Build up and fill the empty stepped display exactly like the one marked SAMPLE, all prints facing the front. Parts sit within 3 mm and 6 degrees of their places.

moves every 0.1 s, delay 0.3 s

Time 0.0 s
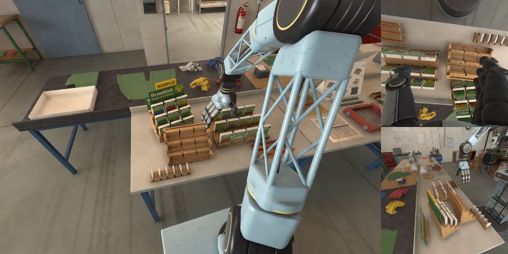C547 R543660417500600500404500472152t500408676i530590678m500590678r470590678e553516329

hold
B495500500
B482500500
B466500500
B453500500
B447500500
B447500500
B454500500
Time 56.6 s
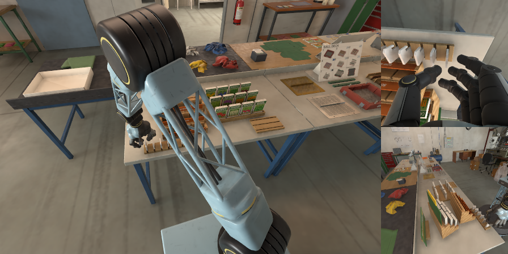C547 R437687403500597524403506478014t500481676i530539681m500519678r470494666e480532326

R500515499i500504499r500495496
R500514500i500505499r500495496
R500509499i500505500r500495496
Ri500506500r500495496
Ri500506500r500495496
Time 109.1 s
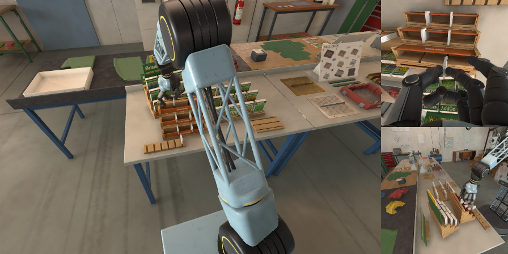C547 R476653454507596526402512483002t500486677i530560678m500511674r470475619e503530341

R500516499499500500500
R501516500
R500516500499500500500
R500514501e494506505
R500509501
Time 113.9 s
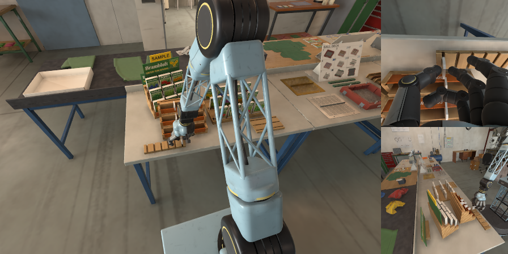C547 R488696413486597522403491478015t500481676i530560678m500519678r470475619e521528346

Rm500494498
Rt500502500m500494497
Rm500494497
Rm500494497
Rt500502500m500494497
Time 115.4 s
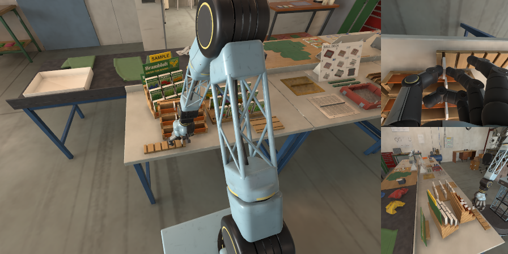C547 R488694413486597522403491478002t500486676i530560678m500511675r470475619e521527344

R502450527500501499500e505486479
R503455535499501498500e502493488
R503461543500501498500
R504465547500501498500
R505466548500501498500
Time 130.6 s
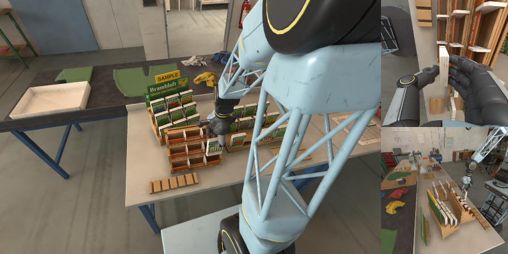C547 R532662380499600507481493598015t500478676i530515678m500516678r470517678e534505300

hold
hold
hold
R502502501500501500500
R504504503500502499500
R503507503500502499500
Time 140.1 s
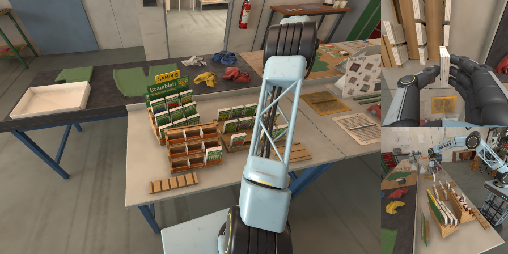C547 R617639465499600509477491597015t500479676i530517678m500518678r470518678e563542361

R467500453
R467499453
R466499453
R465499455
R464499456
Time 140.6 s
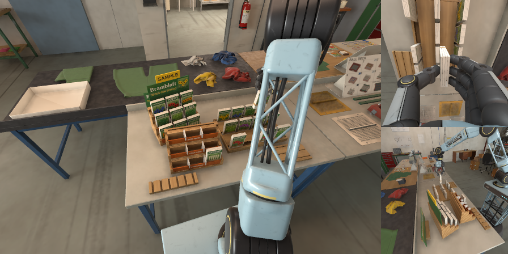C547 R600638442498600509478491597015t500479676i530517678m500518678r470518678e552523341

R462499457
R461499458499501500500
R459499461
R457499463
R455500465
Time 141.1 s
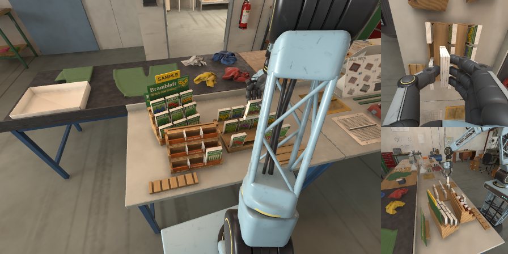C547 R581637419498600509478491597015t500479676i530517678m500518678r470518678e544512320

R453500467
R452499469
R451499471
R451499472499501501500
R450500472
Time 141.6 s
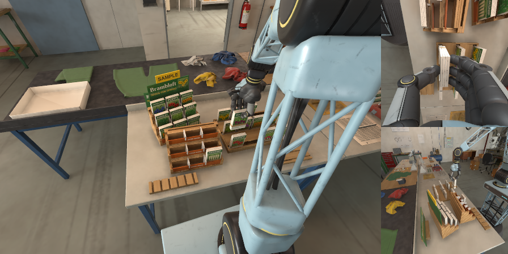C547 R561637403499600509479491597015t500479676i530517678m500518678r470518678e541506304

R450500473
R450500473
R450501473
R451505473
R458513477
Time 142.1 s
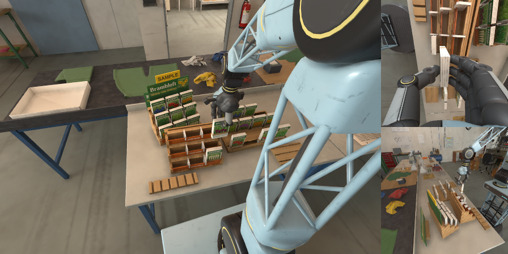C547 R532637388499600509480491598015t500479676i530517678m500518678r470518678e539503286

R466521482499501501500
R477529488
R486532493
R494535496
R497535498
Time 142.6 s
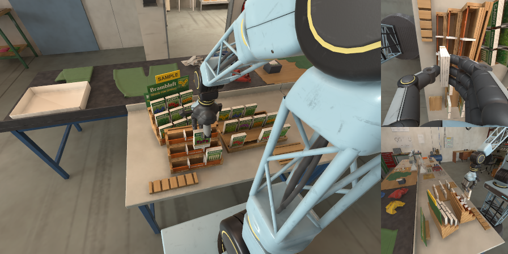C547 R512645377498600508481492598015t500479676i530517678m500518678r470518678e537503285

R499533499
R500527500
R501516500
hold
hold
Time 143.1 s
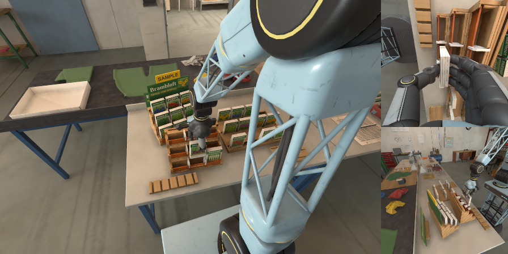C547 R511662376498600507481492598015t500479676i530517678m500518678r470518678e532505298

hold
hold
hold
R498502499
R497505498501501500500
R497508498
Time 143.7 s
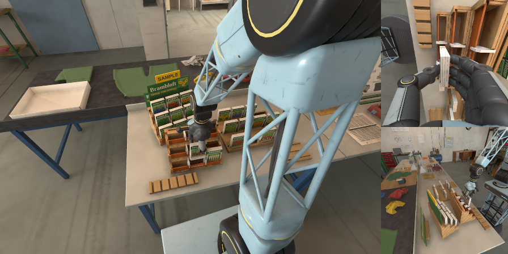C547 R511664376498600508481492598015t500479676i530517678m500518678r470518678e531505300

R499510499
R500513500
R500517501
R500520500
R500522500
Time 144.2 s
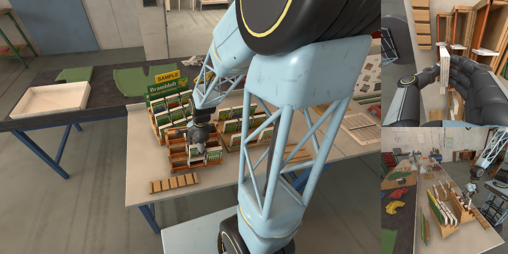C547 R510668376498600509482491598015t500479676i530517678m500518678r470518678e529506303

R501522500
R501519500
R501513500
R500508500
hold
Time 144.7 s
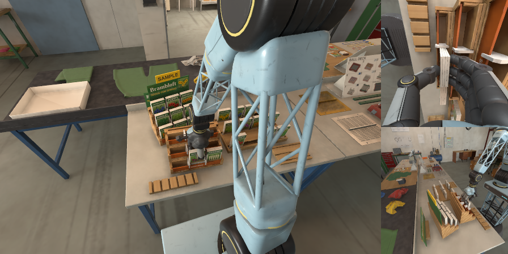C547 R510679376498600508481491598015t500479676i530517678m500518678r470518678e526510313

hold
Rt500508497i500495498m500495498r500497499
Rt500503500i500498500m500498500r500499500
Rt500499500i500501500m500501500r500501500
hold
Rt500499500i500501500m500501500r500501500
Ri500501500m500501500r500501500
Rt500497500i500503500m500503500r500503500
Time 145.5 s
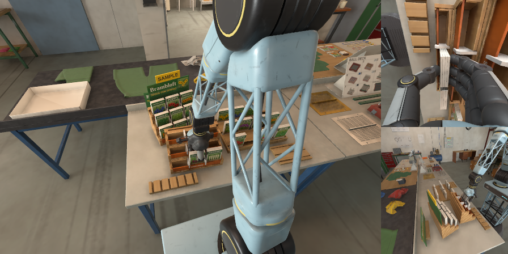C547 R510681376498600509482491598018t500478676i530518679m500519678r470519678e525511315

Rt500493500i500508500m500507500r500506500
Rt500489500i500510500m500510500r500510500
Ri500509500m500509500
Rt500495500
hold
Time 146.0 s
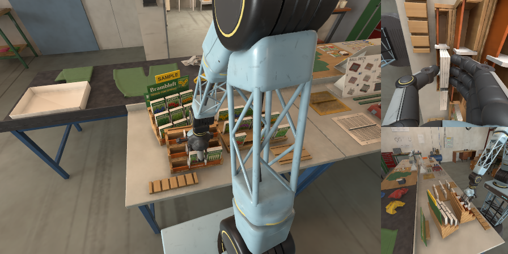C547 R510681376498600509482491598031t500472676i530525679m500525678r470526678e525511315

R500498500
R500487500
R502473500
R509460502
R519457506
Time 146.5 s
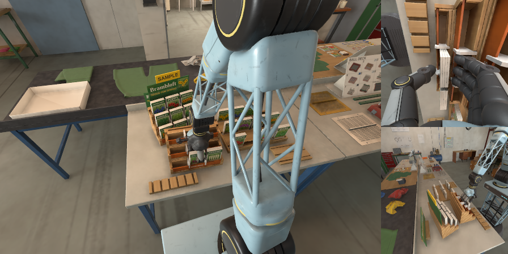C547 R510679375498600509482491598041t500467676i530531679m500531678r470531678e526510313

R534466512
R546480516499499499500
R553492519
R554499519
R554502518500499500500
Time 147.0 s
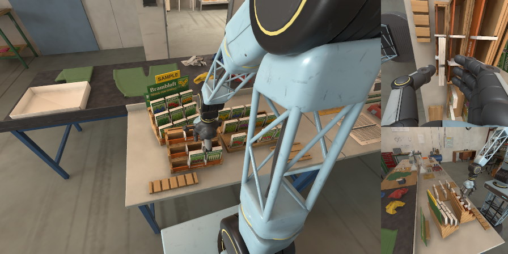C547 R522662380498600509481491598041t500467676i530531679m500531678r470531678e534505299

R554503519
R553503521
R552503524500500499500
R550502527e508509528
R549502530
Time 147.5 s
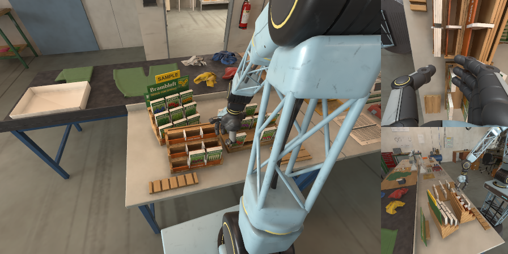C547 R550662390497600508480491598041t500467676i530531679m500531678r470531678e540507308

R546502533500499499500
R545503535
R543503538
R540503540
R538502542501499499500
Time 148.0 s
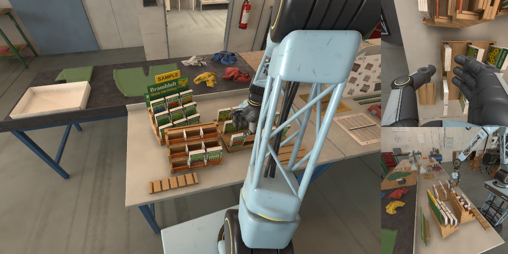C547 R575663405498600507479492597041t500467676i530531679m500531678r470531678e546513323

R536502543
R536503544
R535504544
R534508543
R531511539501499500500
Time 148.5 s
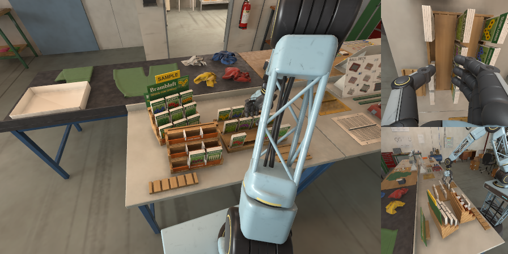C547 R595665427498600507478492597041t500467676i530531679m500531678r470531678e555523341

R522517528
R513519516
R504513506
R501504501
R500500499
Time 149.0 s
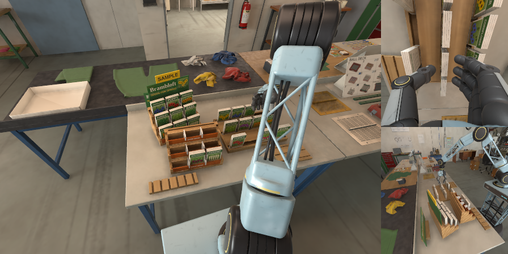C547 R608671443498600507477493597041t500467676i530531679m500531678r470531678e563536355

hold
R500501500t500503499i500497499m500497499r500498500
R500507500t500506499i500494499m500494499r500495500
R500513499499501499500t500506500i500494500m500495500
R500517499t500505500i500495500m500496500r500495500
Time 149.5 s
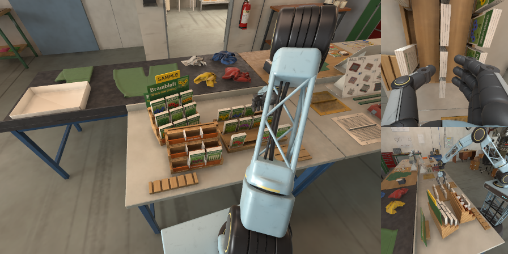C547 R608673444498600508477492597040t500467676i530530678m500531678r470531678e564537356

R500517499499500500500t500505500i500495500m500496500r500495500
R501516499499500500500t500505500i500495500m500495500r500495500
R501515500t500505500i500495500r500495500
Rt500505500i500495500m500496500r500495500
R499502499t500505500i500495500m500495500r500495500
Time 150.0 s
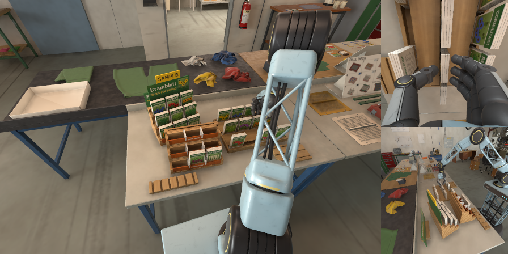C547 R609681443499600506477494597025t500475676i530522678m500523678r470523678e565540359

Rt500499500i500499500r500495500
R500500500t500499500m500495500r500500499
Rt500504499i500498499m500500499r500499499
Rt500509497i500496499m500499499r500498499
R500499500t500512496i500495498m500498499r500495499
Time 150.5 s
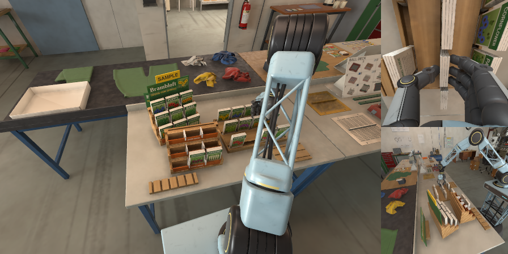C547 R609683443499600506478494597018t500477676i530518678m500517678r470518678e565541360

R500496500i500494498m500496498
R500486500r500494498
R500473500
R500458500m500496499
R500448500e490480481
R500443500e489480480
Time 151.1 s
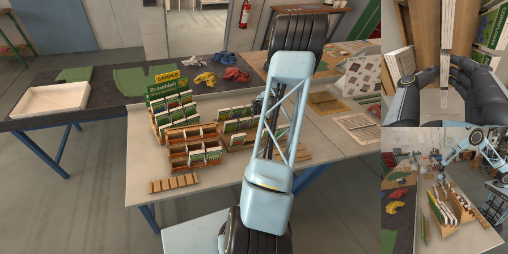C547 R609679443499600506477494597016t500479676i530518678m500518677r470518678e564539358

R498443499
R493445493
R487449486
R476461476
R466474468
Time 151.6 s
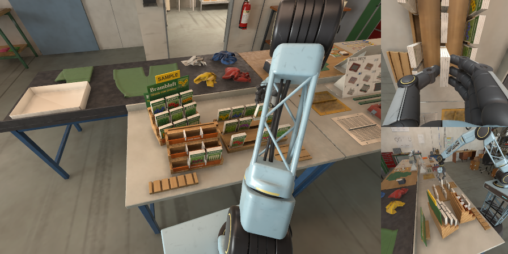C547 R608652443499600507477493597016t500479676i530518678m500518678r470518678e559528347

R461488462
R459495459500501501500
R459500459
R459500459
R458499460
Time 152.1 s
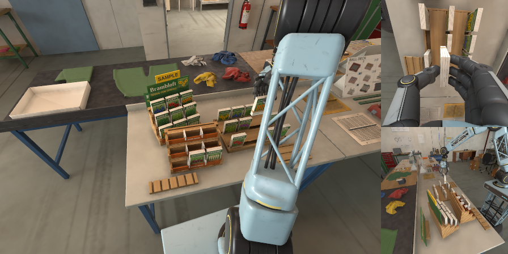C547 R595638430499600507478493597016t500479676i530518678m500518678r470518678e552517332

R458499460
R457499462
R456500464
R454500466
R452500468
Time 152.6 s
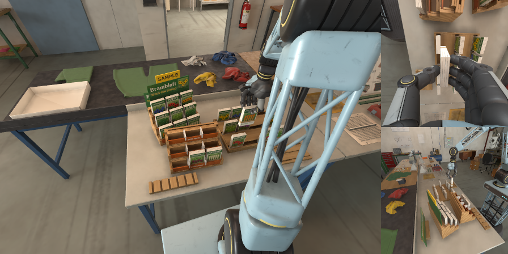C547 R572638408499600508479492597016t500479676i530518678m500518678r470518678e544507306

R451499471500501500500
R450499473
R448499476
R447500479
R446500481
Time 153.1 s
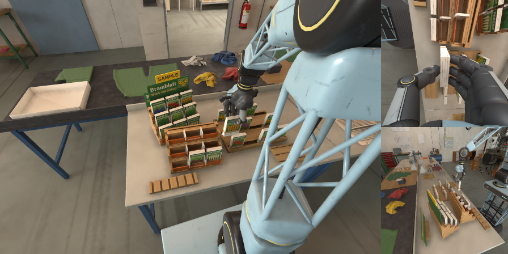C547 R547637391499600508479492598016t500479676i530518678m500518678r470518678e541503289

R445500482
R445500483
R445500484
R446501484500501501500
R447504484
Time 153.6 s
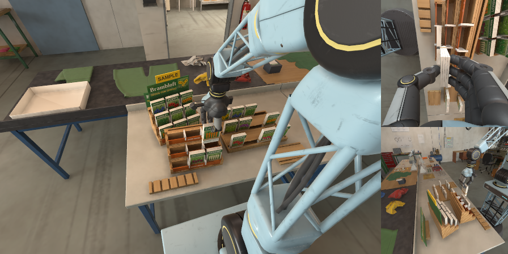C547 R520637381499600508479492598016t500479676i530518678m500518678r470518678e539502282

R454513486
R463521489
R475529492
R484533495
R492536497
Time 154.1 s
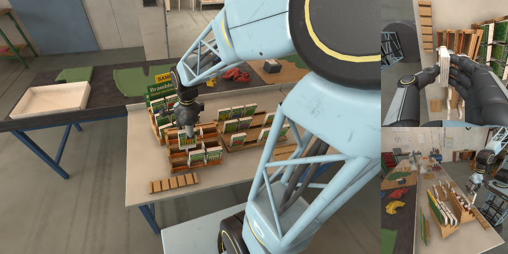C547 R495640374499600508480492598016t500479676i530518678m500518678r470518678e536503284

R497535499
R500532499
R501527500
R500516500
hold
